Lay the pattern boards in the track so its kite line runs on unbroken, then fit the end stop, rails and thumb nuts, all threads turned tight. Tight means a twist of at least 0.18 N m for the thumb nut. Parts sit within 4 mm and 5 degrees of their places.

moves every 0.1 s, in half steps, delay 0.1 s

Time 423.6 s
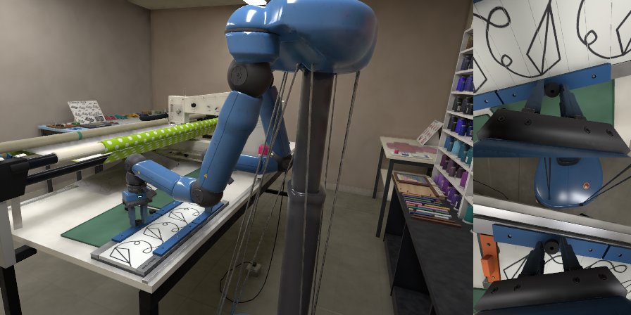C514 R476631536499600500510500400033e553579558 L413631499500600500434500425033e482579458

R500498500501384498500 L500500500500384500500
R500500500500384500500 L500498500500384500500
R500500500500384500500 L500498500500384500500
R501500498500384500500 L500500500500384500500
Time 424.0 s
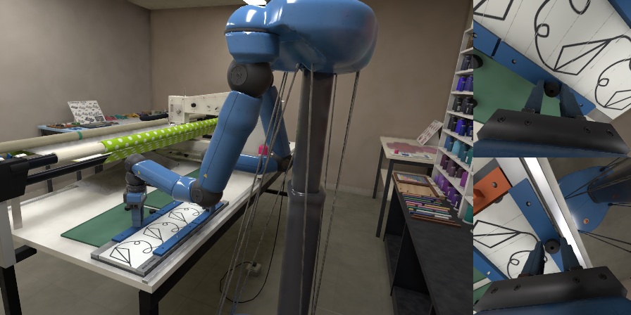C514 R476631536500600500584500445033e552579558 L413631499500600500517500402033e481579458

R501500498500382500500 L501500498500384500500
R502500501500382500500 L501500498500384500500
R500498500500384500500 L500500500500382500500
R500498500500384500500 L500500500500382500500
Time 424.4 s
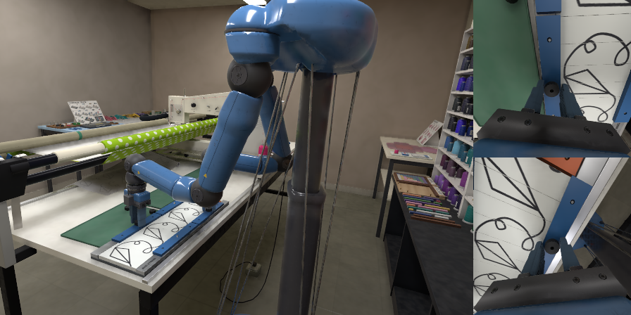C514 R476631536500600500591500541033e553579558 L413631499501600500593499462033e481579458

R500500500500384500500 L500498500500384500500
R500500500500384500500 L500498500499384502500
R500500500500384500500 L500500500499384502500
R500500500500392500485 L502500501500392500484
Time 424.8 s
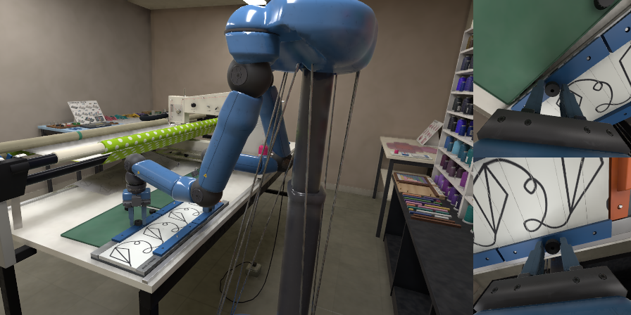C514 R476631536500600500536500593033e553579558 L413631499500600500592500538033e481579458

R500500500500430500500 L500500500500430500500
R500498500500472500500 L500500500500474500500
hold
R500500500 L500498500500500500500
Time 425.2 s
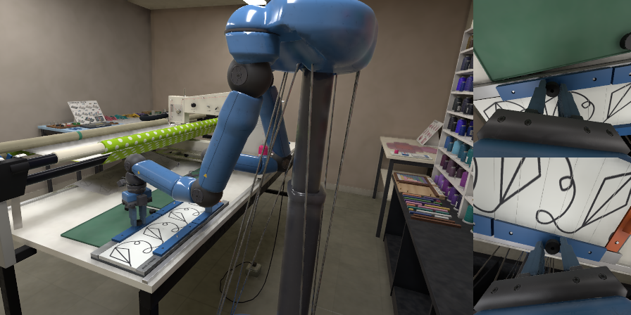C514 R476631536500600500493500600029e552579558 L413631499500600500568500573026e481579458

hold
hold
R501500498500500500493
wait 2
R501500498500544500500 L500498500500542500500
R501500498500588500504 L500498500500586500500
R501500498500602500500 L500498500500600500500
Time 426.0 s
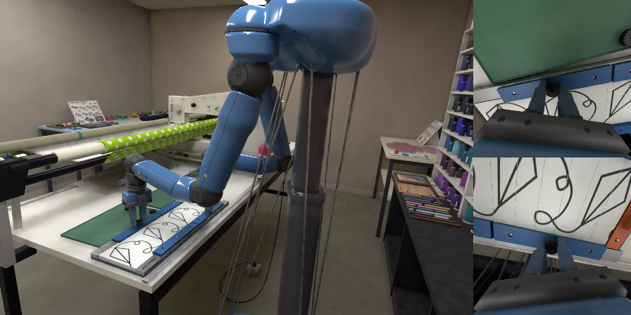C514 R476631536500600500506500600024e552579558 L413631499500600500577500563026e481579458

R501500498500602500500 L500498500500602500500
R501500498500604500500 L500498500500602500500
R501500498500604500500 L502498501500602500500
R501500498500604500500 L502498501501602498500
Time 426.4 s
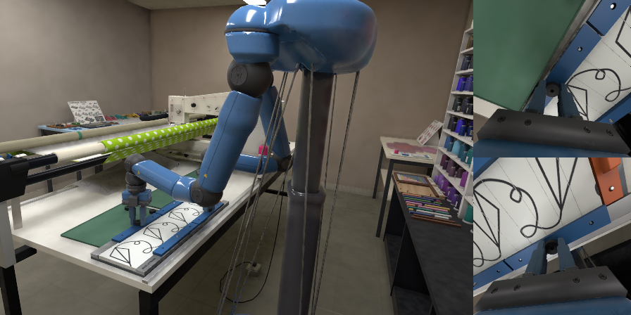C514 R476631537500600500574500567024e552579557 L413631499500600500600500491026e481579458

R501500498500602500500 L502498501501602498500
R501500498500602500500 L502498501501602498500
R499500497500604500500 L503498499501602498500
R499500497500604500500 L503498499501602498500
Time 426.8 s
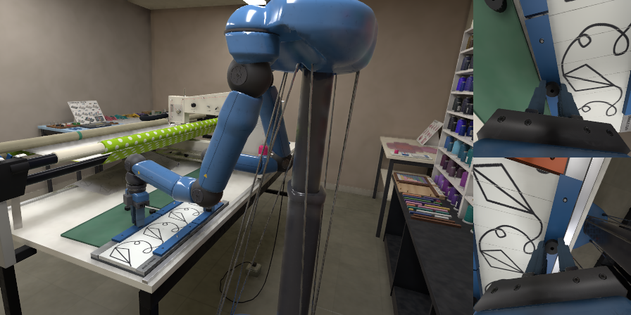C514 R476631537500600500599500485024e553579557 L413631499500600500556500417026e481579458

R499500497502604501500 L503498499501602498500
R499500497502602501500 L503498499499600497500
R499500497500598500500 L503498499499596497500
R499500497500576500500 L503498499498574499500
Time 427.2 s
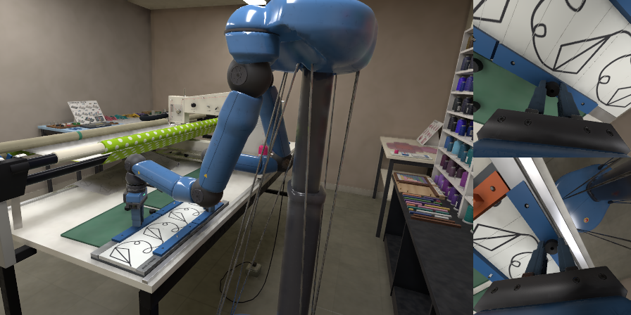C514 R476631536500600500561500420024e553579557 L413631499500600500483500401026e481579458

R499500497502550501500 L503498499498548499500
R498500499500536500500 L503498499498536499500
R498500499500534500500 L503498499498532499500
R498500499502534501500 L503498499498532499500
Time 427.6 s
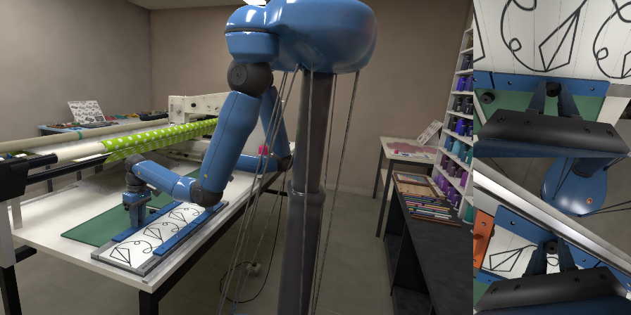C514 R476631536500600500530500405024e553579558 L413631499500600500450500413026e482579458

R498500499502540501500 L503498499498538499500
R498500499500564500500 L503498499498562499500
R498500499502584501500 L501498498498584499500
R498500499502572501500 L501498498498570499500
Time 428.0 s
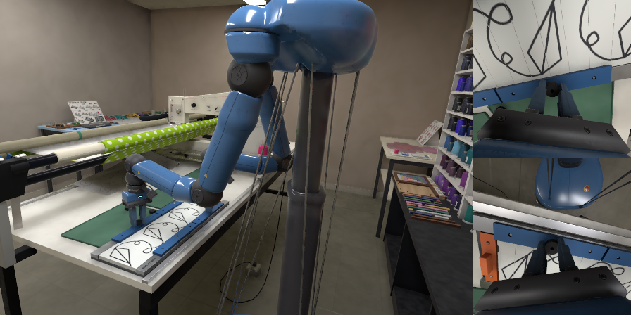C514 R476631536500600500495500400024e553579557 L413631499500600500423500436026e481579458

R498500499502550501500 L501498498498546499500
R498500499502538501500 L501498498498536499500
R498500499502534501500 L501498498498534499500
R498500499502534501500 L501498498498532499500
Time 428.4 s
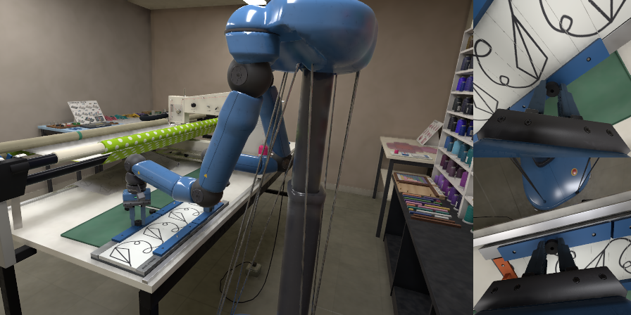C514 R476631536500600500454500411024e553579557 L413631499500600500404500474026e481579458

R498500499502540501500 L501498498498538499500
R498500499502564501500 L501498498498562499500
R500500500502590501500 L501498498498588499500
R500498500502602501500 L501498498498600499500
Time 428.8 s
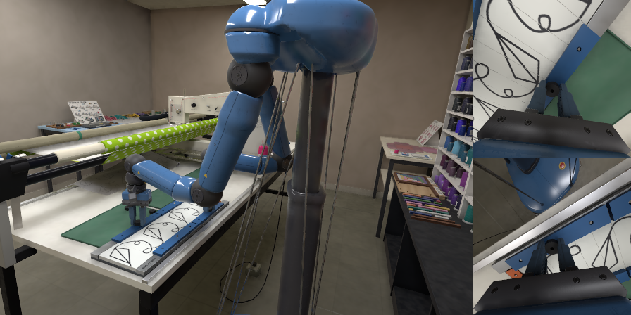C514 R476631536500600500426500433024e553579557 L413631499500600500400500509026e481579458

R500498500502602501500 L501498498499602502500
R500498500502600501500 L501498498499600502500
R500498500500602500500 L501498498499602502500
R500498500501602498500 L501498498500602500500
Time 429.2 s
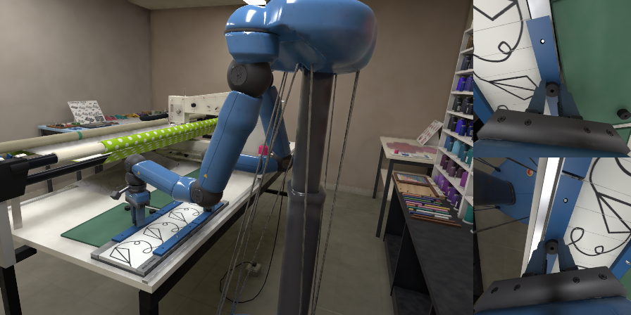C514 R476631536500600500401500514024e553578558 L413631499500600500442500582026e481579458

R500498500501602498500 L501498498500602500500
R500498500501602498500 L501498498500602500500
R500498500501594498500 L500498500500594500500
R500498500501558498500 L500496500500558500500
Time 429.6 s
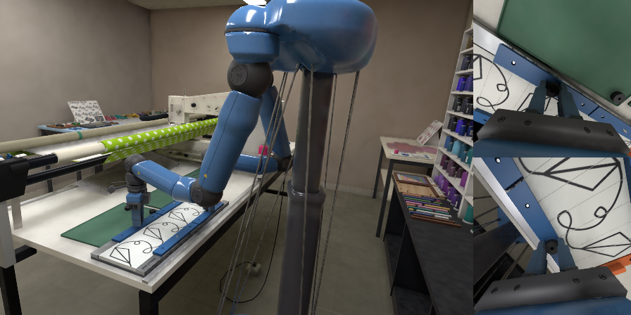C514 R476631536500600500432500573024e553578558 L413631499500600500507500600026e481579458

R501498498501520498500 L500496500500520500500
hold
hold
hold
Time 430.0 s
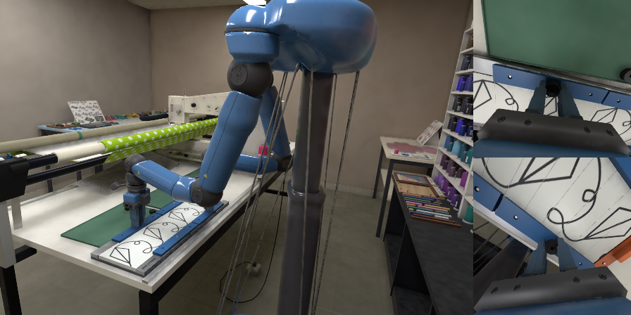C514 R476631536500600500453500589024e553579558 L413631499500600500533500595026e481579458

hold
hold
L501494498
hold
hold
L500500500
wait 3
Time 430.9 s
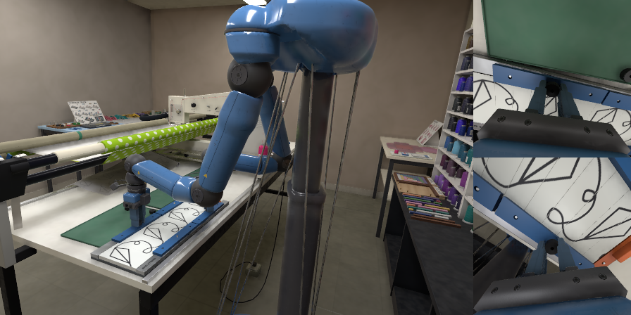C514 R476631536500600500453500588024e553579558 L413631499500600500532500595026e481579458

R501498498498498499510 L501496498500498500510
R501498498498496499508 L501494498500496500507
R501498498501496498500 L501494498500496500500
R501498498501488498500 L500494500500488500500
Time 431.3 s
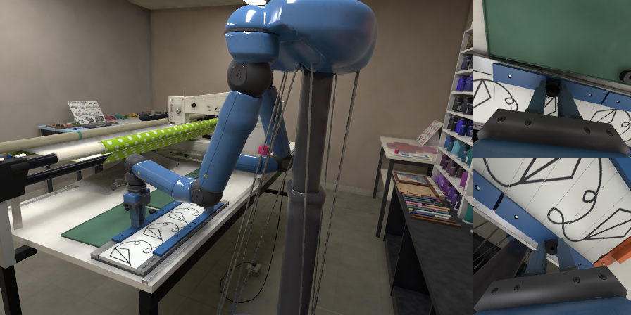C514 R476631536500600500452500588024e553578558 L413631499500600500531500595031e481579458

R502498501498448499500 L503498499500448500500
R500500500498406499500 L501500498500406500500
R500500500500388500500 L500500500500388500500
R500500500500382500500 L500500500500384500500
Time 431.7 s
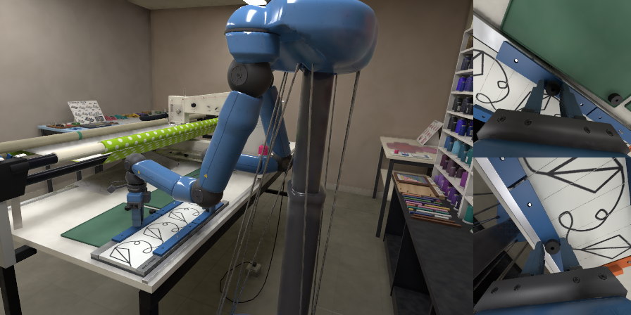C514 R476631536500600500410500544032e553579558 L413631499500600500471500596033e481579458

R502500501501382498500 L500500500500384500500
R502500501501384498500 L500500500500384500500
R500500500500384500500 L500500500500382500500
R500500500500384500500 L502500501500382500500
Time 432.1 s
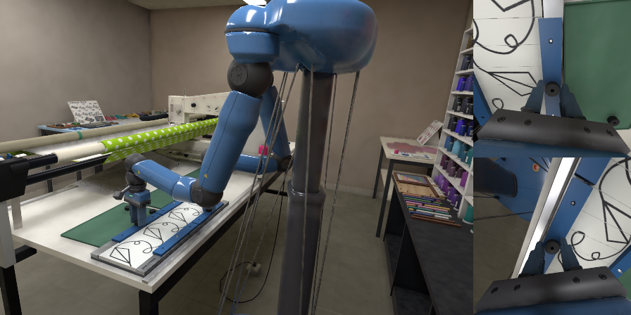C514 R476631536500600500405500468032e552579558 L413631499500600500412500547033e482579458

R500498500500384500500 L502500501500384500500
R500498500500384500500 L500498500498384499500
R500500500500384500500 L500498500500384500500
R500500500500382500500 L500500500500384500500
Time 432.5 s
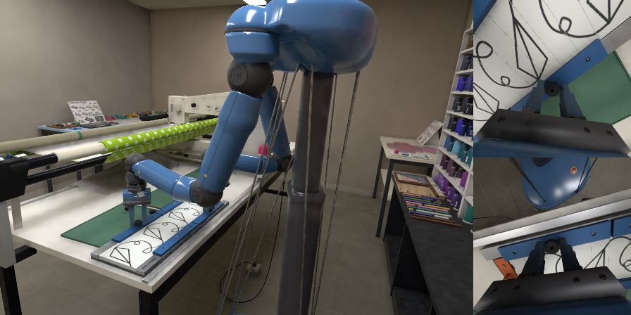C514 R476631536500600500465500406032e553579558 L413630499500600499408500461033e481579458

R500500500500384500500 L501500498500384500500
R500500500500384500500 L500498500500382500500
R500500500501384498500 L500500500500384500500
R500498500501384498500 L500500500500384500500
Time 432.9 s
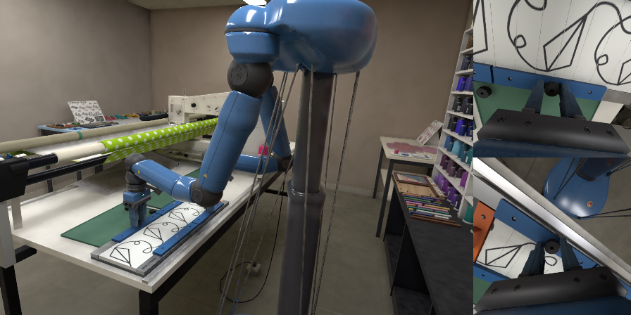C514 R476631536500600500552500414032e553578558 L413631499500600500473500404033e481579458

R500498500500384500500 L500500500500384500500
R500500500500384500500 L500500500500384500500
R500500500500382500500 L500498500500382500500
R500500500500382500500 L500498500500382500500
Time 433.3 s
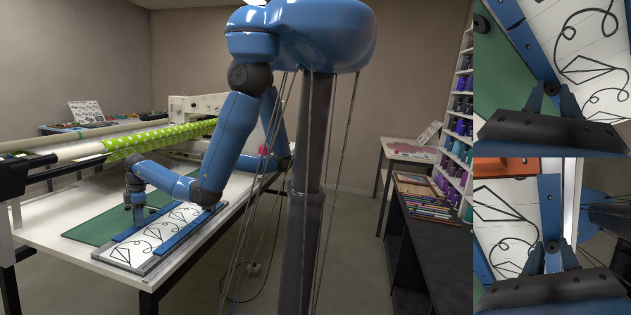C514 R476631536500600500599500486032e553579558 L413631499501600500558499419033e481579458

R500498500500384500500 L500500500499384502500
R500500500500384500500 L500500500499384502500
R500500500500384500500 L502500501500384500500
R501500498500384500500 L500500500500384500500
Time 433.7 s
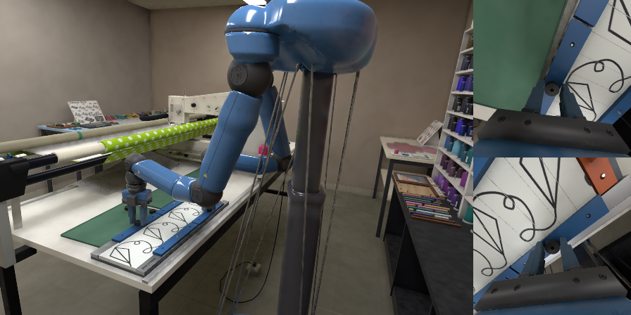C514 R476631536500600500564500576032e552579558 L413631499500600500600500506033e481579458

R501498498500384500500 L500500500500384500500
R500498500500392500485 L500498500499392502485
R500500500500430500500 L501498498499432502500
R500500500500474500500 L501500498500474500500
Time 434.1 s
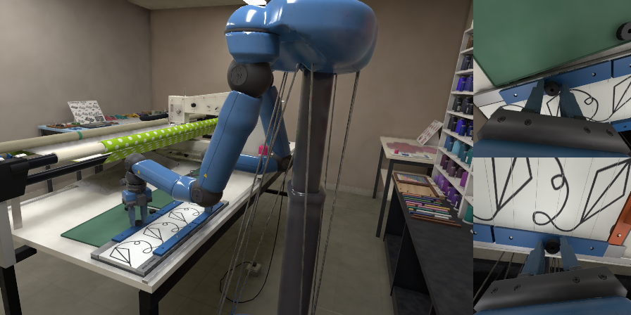C514 R476631536500600501496499600026e552579558 L413631499500600500570500571027e481579458

R501500498498494499500 L500500500
hold
hold
L500500500500500500493
hold
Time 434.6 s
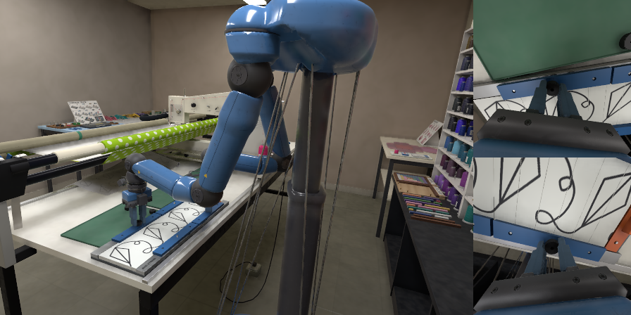C514 R476631536500600500493500600026e552579558 L413631499500600500568500573024e481579458

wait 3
L500504500
hold
hold
R501500498498530499500 L500504500500530500500
R501500498498562499500 L500504500500560500500
R501500498500578500500 L500504500501574498500
R501500498500584500500 L500504500501582498500
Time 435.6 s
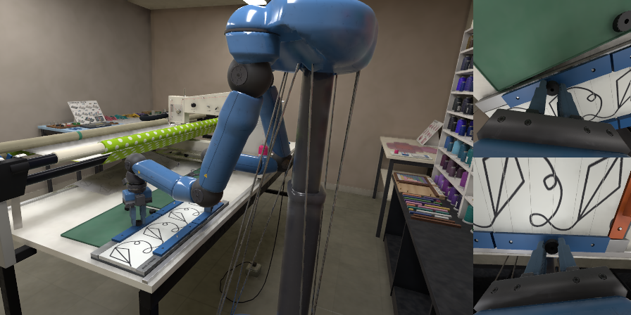C514 R476631536500600500531500595026e552579558 L413631499500600500590500544024e481579458

R501500498499586502500 L500504500501586498500
R501500498499586502500 L500504500501588498500
R501500498500588500500 L500504500501588498500
R501500498498588499500 L502504501501586498500
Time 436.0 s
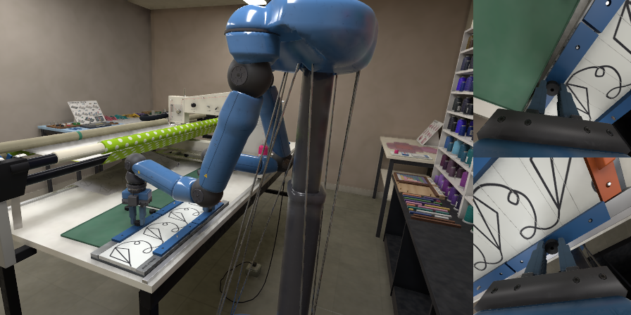C514 R476631537500600501577500563026e552579558 L413631499500600500599500487024e481579458

R501500498499586502500 L502504501501586498500
R501500498499586502500 L503504499499588497500
R501500498497586501500 L503504499499588497500
R499500497499586502500 L503504499499586497500
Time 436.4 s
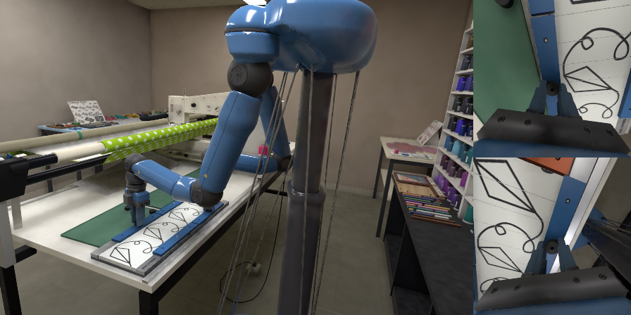C514 R476631537500600501600500503026e552579558 L413631499500600500571500429024e481579458

R499500497499586502500 L503504499498586499500
R499500497499586502500 L503504499498588499500
R499500497499586502500 L503504499498588499500
R499500497499586502500 L503504499498586499500
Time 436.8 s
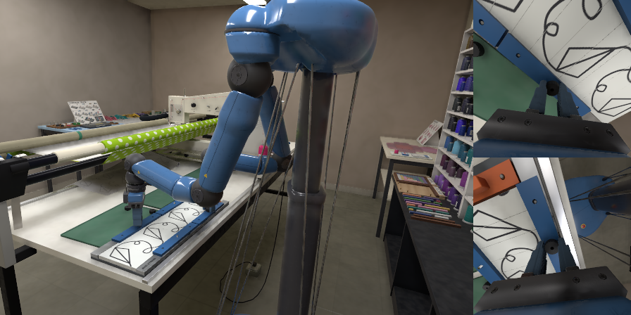C514 R476631537500600500581500441026e552579558 L413631499500600500513500401024e481579458

R499500497499586502500 L503504499498586499500
R498498499499586502500 L503504499498588499500
R498498499501586503500 L503504499498588499500
R498498499502586501500 L503504497498586499500
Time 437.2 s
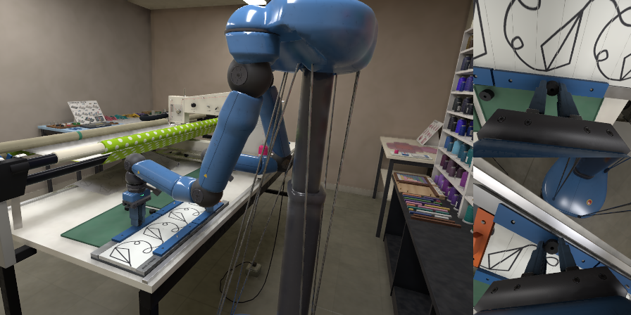C514 R476631536501600500527500404026e552579557 L413631499500600500449500414024e481579458

R498498499502586501500 L503504497498586499500
R498498499502586501500 L502504496498586499500
R498498499502586501500 L502504496498588499500
R500498500502586501500 L502504496498588499500
